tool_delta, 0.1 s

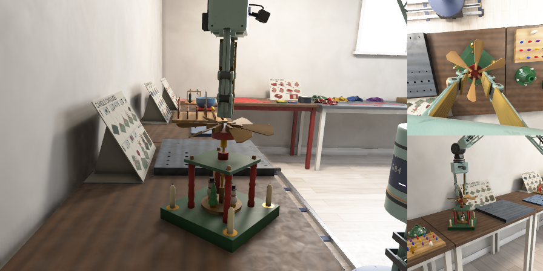R 56 90 712, 0 100 0, -17 0 -99, 44. Camera 381, 1 22 97, 100 -3 0

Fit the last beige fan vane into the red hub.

R501500487500500500526
